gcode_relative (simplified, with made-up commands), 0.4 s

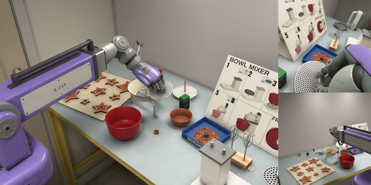R 648 -65 1015, 37 -5 -93, 0 -100 5, 8, tips 16 36 121, 24 60 122, 5 58 123, -8 28 64, -17 31 56. Base. Camera -107 -759 1683, 57 61 -56, 71 -71 -5

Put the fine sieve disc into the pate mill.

G91 G1 X19.4 Y80.0 Z5.7 A1.5 B16.0 C8.7 S0.0
